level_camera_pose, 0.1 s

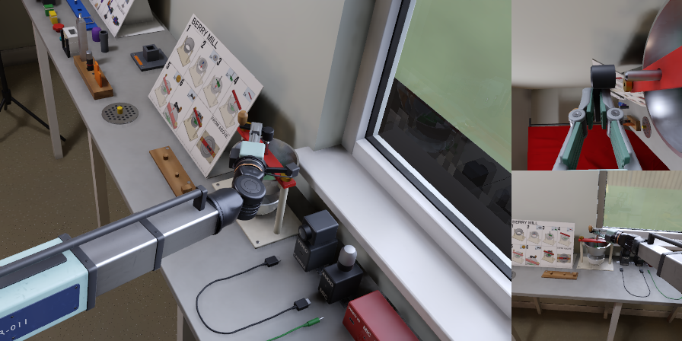R 80 835 1105, 9 0 100, 0 100 0, 7. Camera 1089, 6 65 75, 100 -9 0
R520709526509500600500600500007

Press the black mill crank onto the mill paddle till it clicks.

R520710526509500600500600500000
